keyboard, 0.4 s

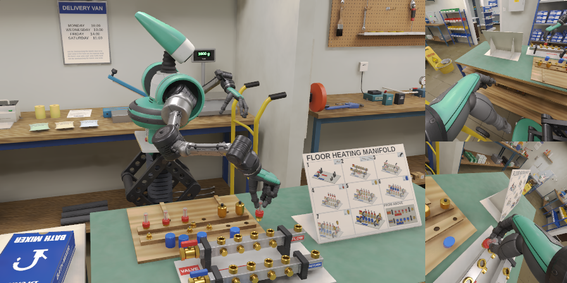R 150 547 1072, -1 100 1, 82 0 57, 7, tips 16 34 125, 24 58 125, 6 56 126, -10 42 58, -22 41 53. L 97 461 1845, -25 84 -47, -86 3 51, 96, tips 15 12 123, 21 -106 124, 4 -106 125, -13 -107 122, -28 -104 102. Base. Camera 724, 0 31 95, 100 -1 0

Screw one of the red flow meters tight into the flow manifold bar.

R> d23 f7 s23 e2 x7
